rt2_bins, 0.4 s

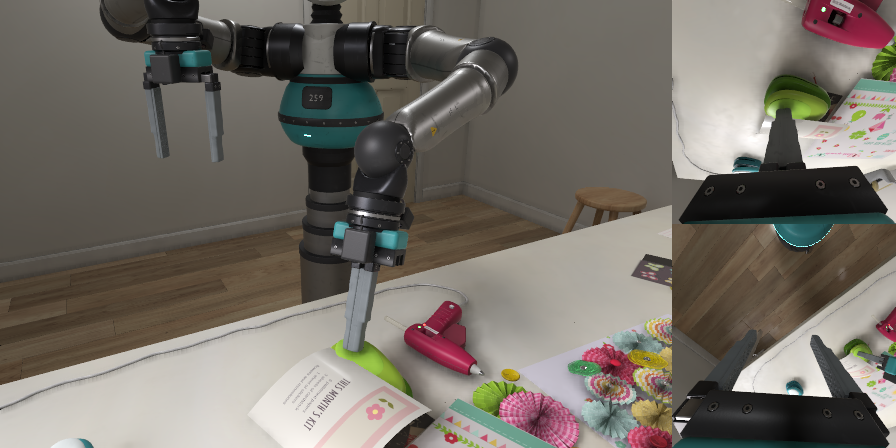R 458 -63 243, 0 0 -100, 0 100 0, 80. L 581 221 59, 34 -6 -94, 19 98 1, 0. Camera 1053 348 401, -89 -28 -37, -30 95 -1

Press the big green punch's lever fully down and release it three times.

0 128 128 128 128 128 128 0 128 128 134 128 128 128 255
